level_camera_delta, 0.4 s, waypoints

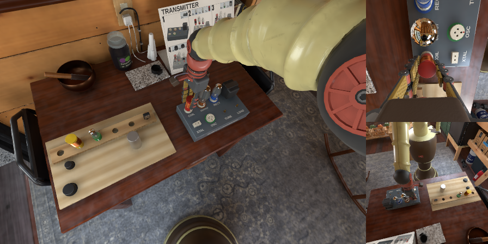R 85 589 390, 1 100 -1, 48 -1 -88, 34. Camera 707, 9 89 44, 100 -10 0

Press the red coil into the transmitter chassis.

R499499500501500500518
